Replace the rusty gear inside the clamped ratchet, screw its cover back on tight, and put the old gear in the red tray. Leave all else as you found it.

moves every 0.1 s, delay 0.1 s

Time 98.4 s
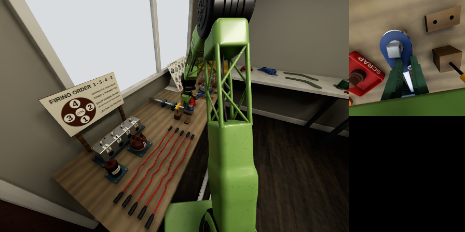C540 R522636441500600500454500411017e532491360 E496540

R488500503
R493500497
R500500491
R507500489
R513500490
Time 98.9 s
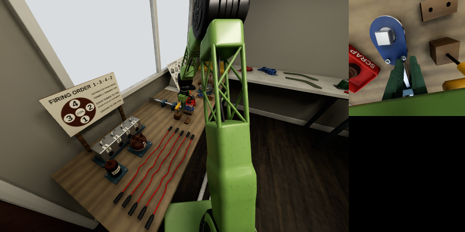C540 R517636440500600501454501411018e530490359 E496540

R515500491
R513500496
R508500503
R500500509
R492500511
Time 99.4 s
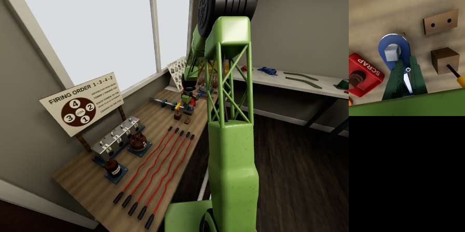C540 R523636439500600500454500411015e533490359 E496540

R487500510
R485501509
R488501503
R492500497
R500499492
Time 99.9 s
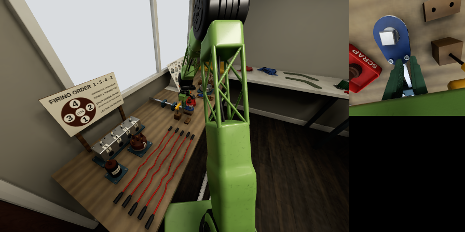C540 R517636442500600500454500411015e529491360 E496540

R507500489
R513501490
R515500491
R513500496
R509500502
